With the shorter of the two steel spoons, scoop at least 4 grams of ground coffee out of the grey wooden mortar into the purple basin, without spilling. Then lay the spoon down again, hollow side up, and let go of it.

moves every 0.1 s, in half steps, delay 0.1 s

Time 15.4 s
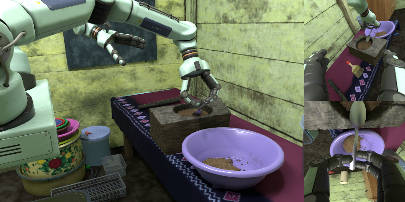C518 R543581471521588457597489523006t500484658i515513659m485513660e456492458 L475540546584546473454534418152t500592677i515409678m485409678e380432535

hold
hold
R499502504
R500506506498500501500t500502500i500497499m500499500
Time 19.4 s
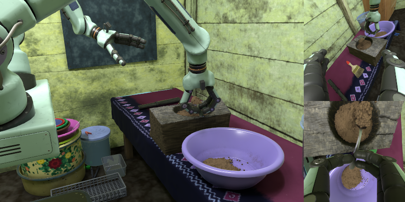C518 R542591481511596526598485514003t500486659i515508658m485513661e474465436 L475540546584546473454534418152t500592677i515409678m485409678e380432535

hold
hold
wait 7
R501500498502500499500
R502498493
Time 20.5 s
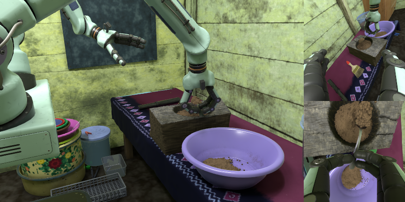C518 R542591481511596526598485514003t500486659i515508658m485513661e474465436 L475540546584546473454534418152t500592677i515409678m485409678e380432535

R504498486502500501500
R506498484504500501500
R507498475504500501500
R509498466504498501500
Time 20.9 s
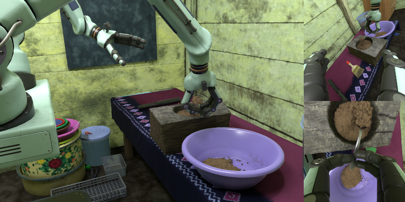C518 R543590478510595528598485514003t500486659i515508658m485513661e476464433 L475540546584546473454534418152t500592677i515409678m485409678e380432535

R512496457505498503500
R514498448505500503500
R514498444e523484458
R513500438502500499500e520486461
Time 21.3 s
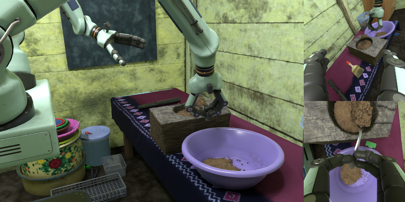C518 R545590469509595531598486514003t500486659i515508658m485513661e481461425 L475540546584546473454534418152t500592677i515409678m485409678e380432535

R514498433
R513500431
R515498433
R515500433
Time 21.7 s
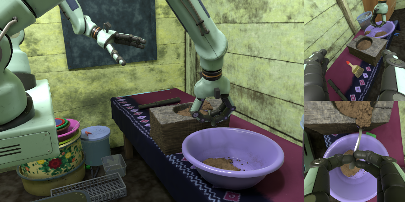C518 R548590455510594531598485514003t500485659i515508658m485513661e485458416 L475540546584546473454534418152t500592677i515409678m485409678e380432535

R514500433
R514500433
R515500437498500501500
R517502439495500497500
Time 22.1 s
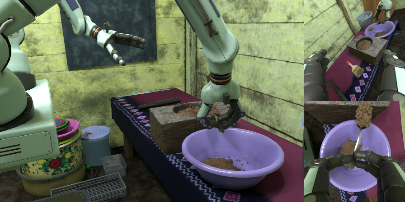C518 R551590441510595531598485514003t500485659i515508658m485513661e489456406 L475540546584546473454534418152t500592677i515409678m485409678e380432535

R516506441491500497500
R515510445486500496500
R515510452481500493500
R515510458478498490500
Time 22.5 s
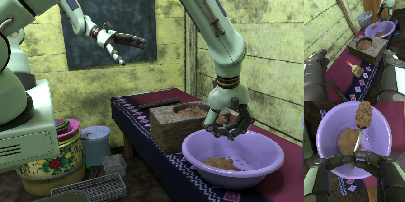C518 R555592429512596524598484515003t500485659i515508658m485513661e491455402 L475540546584546473454534418152t500592677i515409678m485409678e380432535

R514506464476498488500e476508559
R512504471473498487500e468512574
R510498485469496486500e457516586
R508494491468494484500e449522595
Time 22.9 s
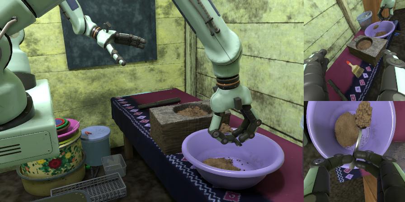C518 R558593421520598507596479520003t500485659i515508658m485513661e487457413 L475540546584546473454534418152t500592677i515409678m485409678e380432535

R508490498467492481500e437530604
R505490503465492481500e430540608
R502490508465492481500e424552608
R503490512465492481500e422562603
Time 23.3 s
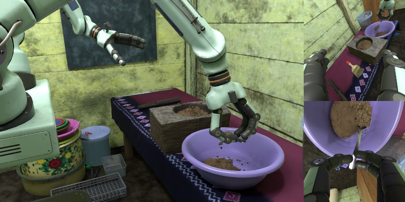C518 R559591420532594486591474531003t500485659i515508658m485513661e475463432 L475540546584546473454534418152t500592677i515409678m485409678e380432535

R502490514465490481500
R503488518465488481500
R502486520467486481500
R503484524468486483500
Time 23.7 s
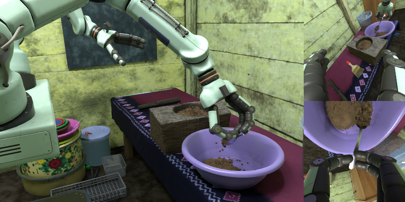C518 R560588422545583468585471545003t500485659i515508658m485513661e460476451 L475540546584546473454534418152t500592677i515409678m485409678e380432535

R502486527468484484500
R500488527468482484500
R500488527468482484500
R500488527471484486500
